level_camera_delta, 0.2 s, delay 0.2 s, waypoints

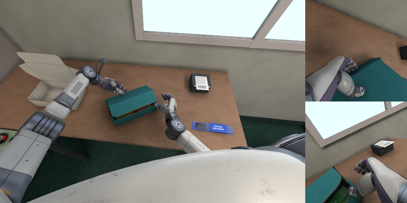R 41 617 409, -62 46 63, 67 -9 73, 52, tips 15 14 125, 21 81 125, 4 80 125, -13 81 121, -28 96 107. L -171 624 471, 78 51 -37, 6 -65 -75, 61, tips 16 -9 124, 21 -85 125, 4 -84 125, -13 -85 122, -27 -87 109. Base. Head -14 57. Camera 719, 0 84 54, 100 0 0

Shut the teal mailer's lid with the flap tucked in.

R530480490502488483501t501500500i500501499m500501500r500500500l501485503 L501501500500498501499t497498500i500500500m500499500r500500500l500500500 B500500500
